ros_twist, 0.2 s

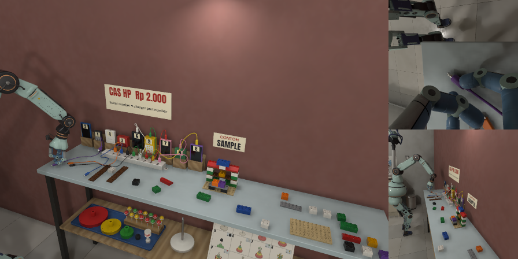R 358 -247 20, -29 28 -92, 66 -63 -40, 26, tips 0 27 99, 15 9 133, -16 9 132. Base. Camera -873 -1182 829, 91 12 -39, 14 -99 4

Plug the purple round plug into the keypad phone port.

twist: {linear: {x: -0.005, y: 0.006, z: -0.054}, angular: {x: 0.00, y: 0.00, z: 0.00}}
gripper: {position: 0.026}
thumb: {thumb_x: 0.000, thumb_y: 0.002, thumb_z: 0.005}
index: {index_x: 0.000, index_y: 0.000, index_z: 0.000}
middle: {middle_x: 0.000, middle_y: 0.000, middle_z: 0.000}
cmd_vel: {linear: {x: 0.000, y: 0.000}, angular: {z: 0.00}}
